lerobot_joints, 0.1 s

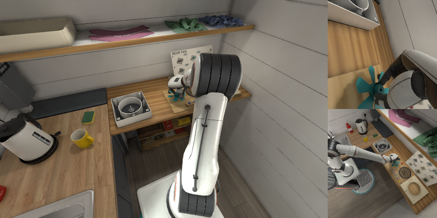R joints 31 23 105 56 29 -130, 675 -271 91, 23 -35 -91, 86 51 2, 8, tips 21 49 176, 22 94 177, 9 62 96, -14 57 85, -30 57 77. Torso joints 558. Camera 15 123 725, 63 -27 -73, -40 -92 0
{"j1.pos": 30.5, "j2.pos": 23.2, "j3.pos": 105.1, "j4.pos": 56.1, "j5.pos": 29.1, "j6.pos": -129.8, "grip.pos": 6, "thumb_x.pos": 21.4, "thumb_y.pos": 48.8, "thumb_z.pos": 176.0, "index_x.pos": 22.3, "index_y.pos": 93.8, "index_z.pos": 177.4, "middle_x.pos": 9.1, "middle_y.pos": 62.2, "middle_z.pos": 96.0, "ring_x.pos": -13.6, "ring_y.pos": 57.1, "ring_z.pos": 85.1, "little_x.pos": -29.7, "little_y.pos": 57.4, "little_z.pos": 76.5, "t1.pos": 558.2}

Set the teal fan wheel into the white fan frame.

{"j1.pos": 26.4, "j2.pos": 19.0, "j3.pos": 107.2, "j4.pos": 51.7, "j5.pos": 30.3, "j6.pos": -125.6, "grip.pos": 0, "thumb_x.pos": 22.4, "thumb_y.pos": 61.8, "thumb_z.pos": 172.0, "index_x.pos": 23.3, "index_y.pos": 81.8, "index_z.pos": 174.4, "middle_x.pos": 9.1, "middle_y.pos": 62.2, "middle_z.pos": 92.0, "ring_x.pos": -14.6, "ring_y.pos": 58.1, "ring_z.pos": 81.1, "little_x.pos": -29.7, "little_y.pos": 58.4, "little_z.pos": 73.5, "t1.pos": 558.2}
